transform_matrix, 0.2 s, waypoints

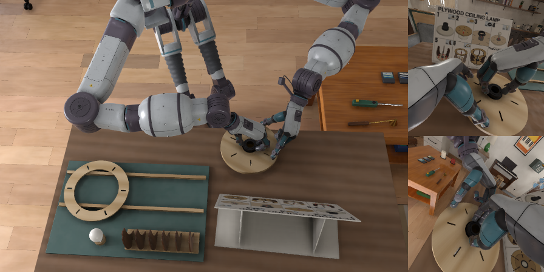R 646 -39 79, 0 0 -100, 59 81 0, 43, tips 21 26 153, 34 88 155, 9 90 155. L 660 32 79, -14 -63 -77, -98 21 0, 85, tips 22 13 152, 22 -130 153, 8 -54 93. Base. Camera 1276 -447 1394, -48 17 -86, 40 91 -4
right matrix: -0.811 0.585 0.000 0.646 0.585 0.811 0.002 -0.039 0.001 0.002 -1.000 0.079; gripper: 0.043; thumb: 0.021 0.026 0.153; index: 0.034 0.088 0.155; middle: 0.009 0.090 0.155
left matrix: -0.164 -0.977 -0.138 0.660 -0.749 0.215 -0.627 0.032 0.642 0.001 -0.766 0.079; gripper: 0.085; thumb: 0.022 0.013 0.152; index: 0.022 -0.130 0.153; middle: 0.008 -0.054 0.093
base: 0.000 0.000 0.000

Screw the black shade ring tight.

right matrix: -0.565 0.825 0.006 0.645 0.825 0.565 -0.006 -0.038 -0.008 0.002 -1.000 0.079; gripper: 0.027; thumb: 0.023 0.039 0.151; index: 0.033 0.083 0.154; middle: 0.009 0.080 0.152
left matrix: -0.164 -0.977 -0.138 0.660 -0.749 0.215 -0.627 0.032 0.642 0.000 -0.766 0.079
